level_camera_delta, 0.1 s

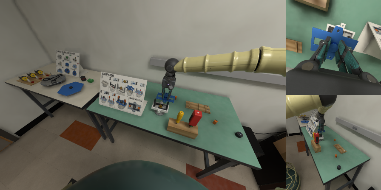R 173 471 531, 1 100 0, -94 1 35, 24. Base. Camera 658, 0 66 75, 100 0 0

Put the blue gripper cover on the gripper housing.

R477512495500500501476 B500500500
